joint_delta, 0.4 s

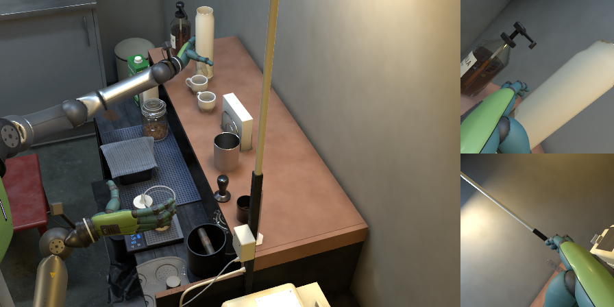R joints 50 23 -42 133 7 -59 132, 498 36 1313, 33 94 10, 93 -34 11, 96, tips 15 -36 106, 21 130 107, 4 131 108, -13 131 105, -31 125 83. L joints 25 61 10 51 -16 -17 146, 544 904 1155, 96 29 -3, 29 -96 -7, 96, tips 15 36 106, 21 -129 107, 4 -130 108, -13 -131 104, -30 -123 85. Camera 756 -840 2243, -5 74 -67, 99 10 3

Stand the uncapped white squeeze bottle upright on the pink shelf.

Rt499500500i500500500m500500500r500500500l500500500 L253524672662580438494500t500500500i500500500m500500499r500501500l500498498
